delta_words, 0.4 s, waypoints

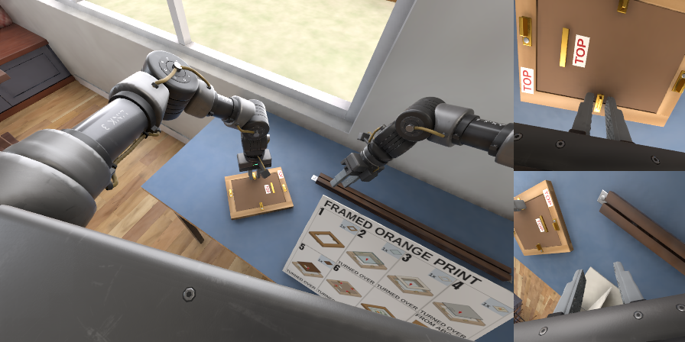R 266 616 355, -40 91 -8, 89 41 19, 42. L -9 713 444, 0 100 0, -98 0 -19, 18. Base. Camera 745, 0 84 55, 100 0 0

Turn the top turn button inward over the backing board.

R right 0 L right 31 up 23 near 14 tipaway 0 open 3 B500500500
